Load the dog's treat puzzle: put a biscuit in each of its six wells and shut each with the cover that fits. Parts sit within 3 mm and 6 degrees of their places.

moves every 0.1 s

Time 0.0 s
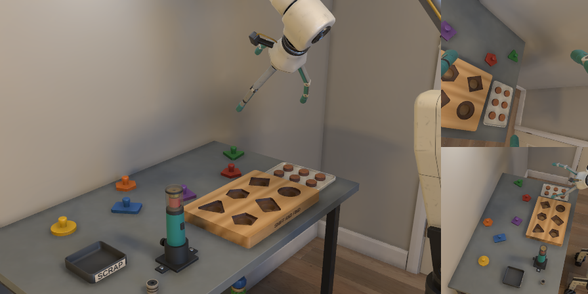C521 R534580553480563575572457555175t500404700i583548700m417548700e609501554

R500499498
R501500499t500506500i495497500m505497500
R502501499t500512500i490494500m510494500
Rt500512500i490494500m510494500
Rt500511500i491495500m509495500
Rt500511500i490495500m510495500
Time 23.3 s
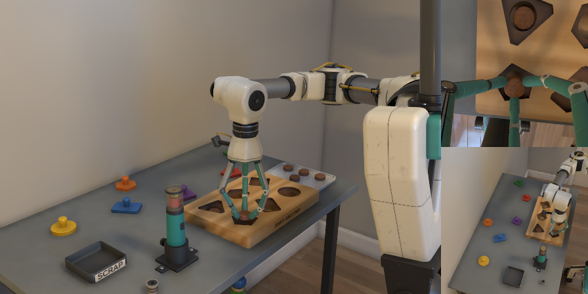C521 R519652521500600500589500545025t500482699i516510699m483510699e582588583

R500508499
R500505499
R500503499
hold
hold
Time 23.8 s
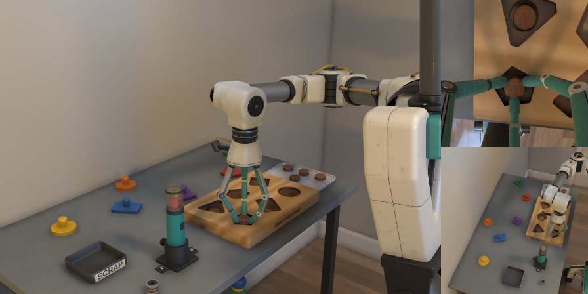C521 R519655522500600500589500545025t500482699i516510699m483510699e583589583

hold
Rt500505499i493494498m507497498
Rt500502499i498498499m502499499
Rt500499500i500501500m499500500
Rt500499500i501501500m499501500
Rt500498500i501501500m498501500
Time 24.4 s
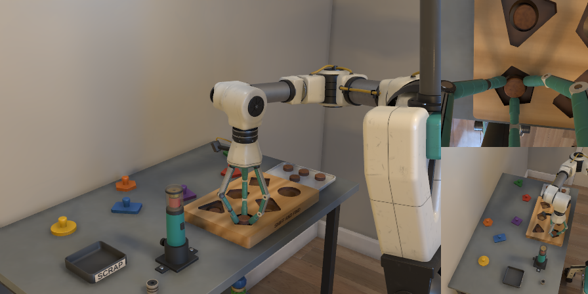C521 R519655522500600500589500545029t500480699i518511700m482511699e583589583

Rt500498500i502501500m498501500
Rt500496500i504502500m496502500
Rt500496500
Ri503501500
Rt500496501i503501500m497502501
R500498499t500495501m497502501
R500490499i503500500m496502501
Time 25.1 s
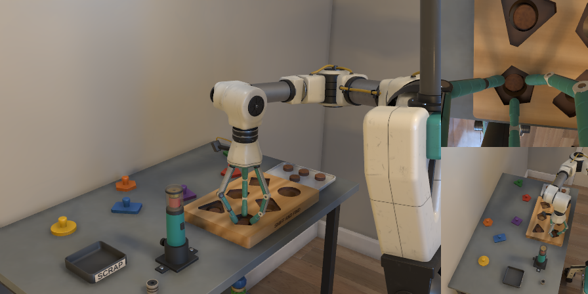C521 R519655522500600500589500545035t500477699i521513699m479512699e583589583

R501482501t500495501i503500500
R508481513500501500500i501500500
R518487528500502500500t500501500i499500500m501500500
R527494543500503500500
R531498551500504500500
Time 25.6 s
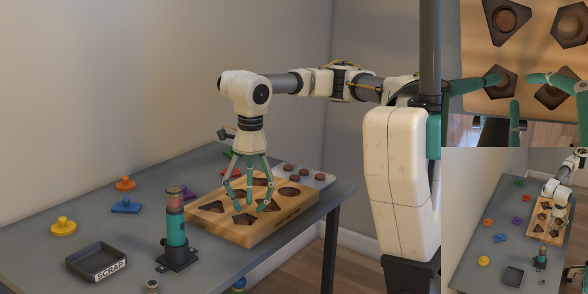C521 R523649529500600500590500543041t500473700i523513699m477513700e592586586

R532499554500505500500t500501500e565493512
R532499554501505500500
R532498554501505500500
R533498554501505500500
R533499554500506500500
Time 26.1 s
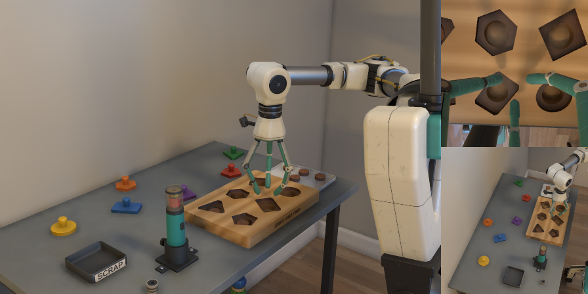C521 R537649553499600500593501537040t500474700i523513699m477513700e618583590

R533499554500506500500
R532499554501505499500
R532499554501505499500
R532498554501505500500
R531498552501505500500
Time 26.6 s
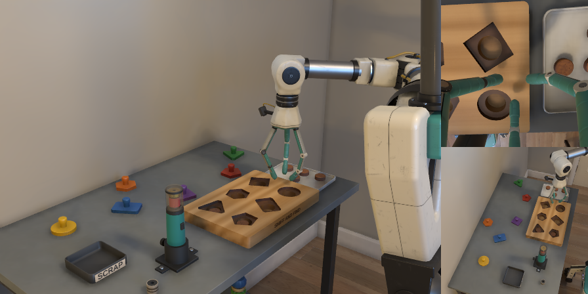C521 R550650576500600500596500529040t500474700i523513699m477513700e639581587

R528498547501504500500
R524500539501503500500
R517504528
R511506517
R506506508500501500500
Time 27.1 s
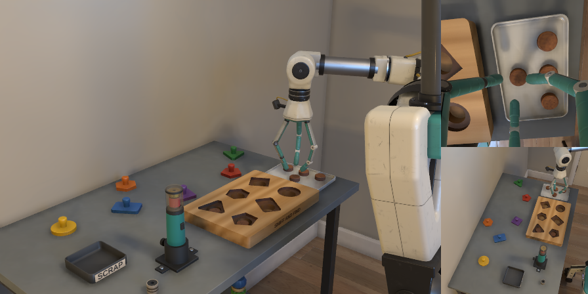C521 R560651592499600500597501525040t500474700i523513699m477513700e649580584

hold
hold
hold
R500507499
R500516499
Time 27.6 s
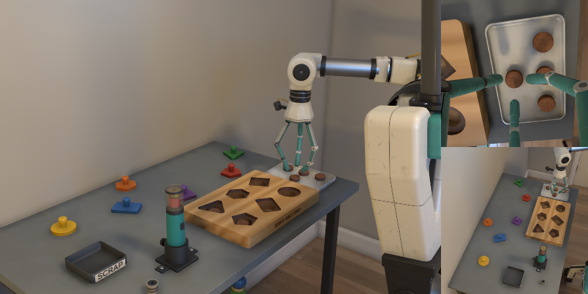C521 R561652593500600500597501524040t500474700i523513699m477513700e650580584

R500521499e499502500
R500520498
R499512499501500500500
R500506498
hold
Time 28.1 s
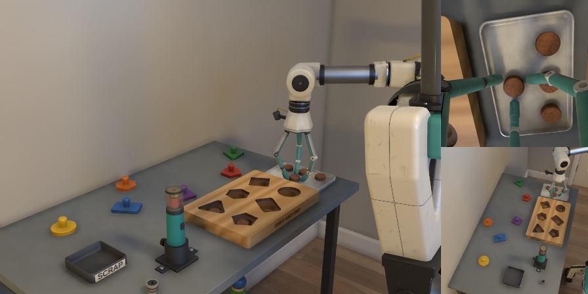C521 R560660593500600500597500525040t500474700i523513699m477513700e649581584

hold
hold
Rt500503500i498499500m503498500
Rt500506500i496498500m504497500
Ri496498500m504497500
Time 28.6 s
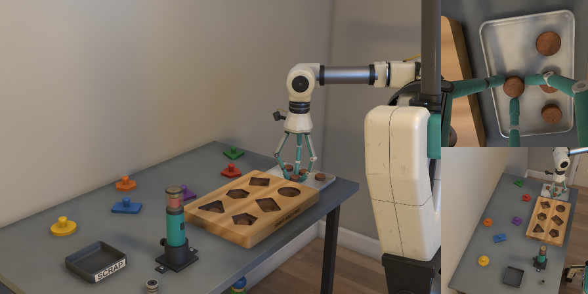C521 R560660593500600500597500525032t500478700i520511699m480511700e649581584

Rt500506500i496498500m505497500
Rt500506500i496498500m505498500
Rt500502500i496498500m501500500
Rt500504498i496497498m505497498
Rt500507497i491494497m510493496
R500496499t500508497i491494496m511493496
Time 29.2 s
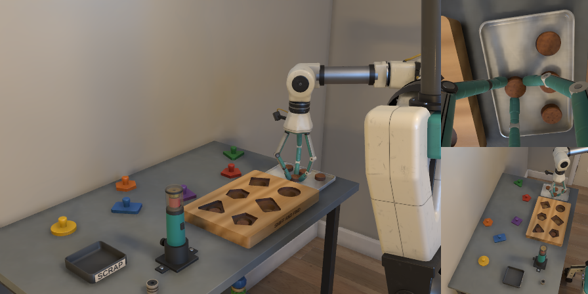C521 R560660593500600500597500525026t500482699i517510699m483510700e649581584

R499485497500498500500i490495497
R497473493500496500500
R490466477500492500500
R482468460500488500500
R475477445500485500500
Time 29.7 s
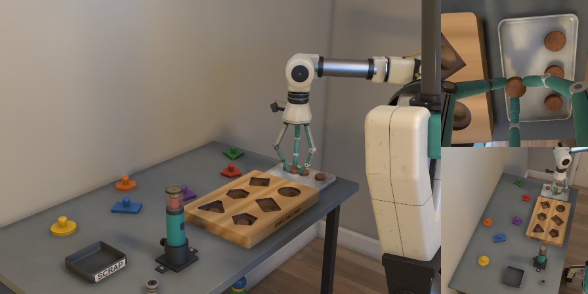C521 R558651587500600500595500532025t500483699i517510699m483510699e647580585

R471487439500482499500
R470494436500481500500e459503509
R470498435500481500500e456503509
R470499435499481500500
R471499436499482500500
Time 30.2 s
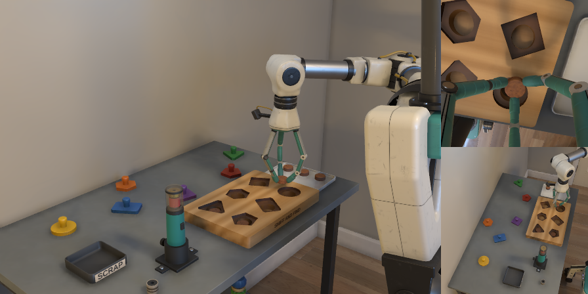C521 R545648562500600501583500556025t500483699i517510699m483510699e629581589

R473499441499484500500
R477500448500487500500
R484504462500491500500
R489507474500493500500
R495507486
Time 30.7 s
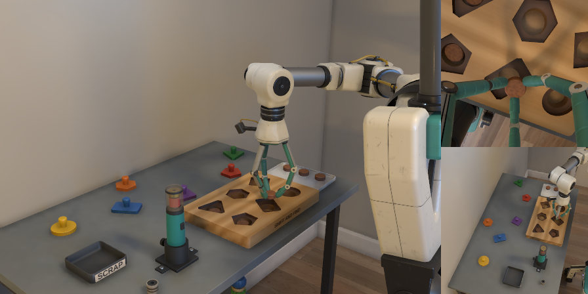C521 R536649542500600501571499570025t500483699i517510699m483510699e610584590

hold
hold
R500499499
hold
hold
R499503498
